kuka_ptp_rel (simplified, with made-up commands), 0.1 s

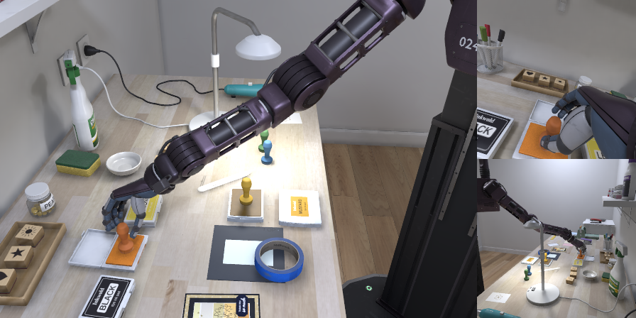R joints 39 20 -12 35 -8 -32 77, 647 -370 70, 41 14 -90, 51 -86 10, 38, tips 12 14 105, 18 65 105, 3 66 106, -11 64 103, -23 66 92. Torso joints 769. Camera 882 260 672, -54 -63 -57, -76 65 0

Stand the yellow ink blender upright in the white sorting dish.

GRIP(39.8)
